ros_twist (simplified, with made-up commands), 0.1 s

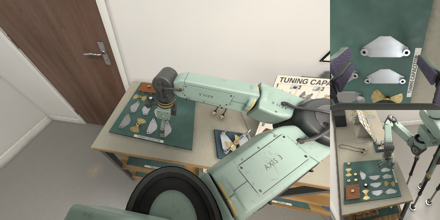R 538 55 50, 0 0 -100, -100 8 0, 108. Base. Camera 234 12 495, 67 10 -74, 15 -99 0

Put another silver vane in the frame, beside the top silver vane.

twist: {linear: {x: 0.001, y: 0.005, z: 0.003}, angular: {x: -0.03, y: 0.02, z: 0.00}}
gripper: {position: 0.108}
cmd_vel: {linear: {x: 0.000, y: 0.000}, angular: {z: 0.00}}
